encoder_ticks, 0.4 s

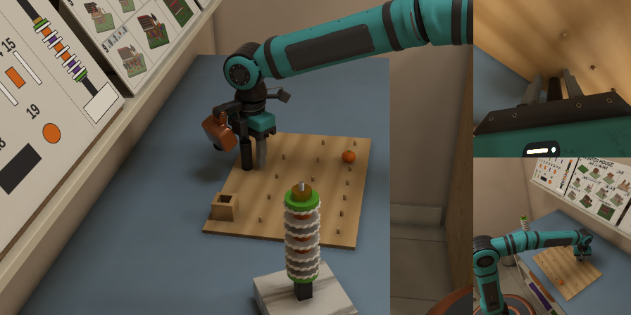R joints 12 6 105 0 69 -65, 686 -136 850, 0 0 -100, -80 60 0, 43. Camera 423 1002 1564, 22 -83 -52, -97 -22 -7
2187,2116,3239,2047,2833,1308,43

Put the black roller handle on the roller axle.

2169,2125,3228,2048,2835,1327,43
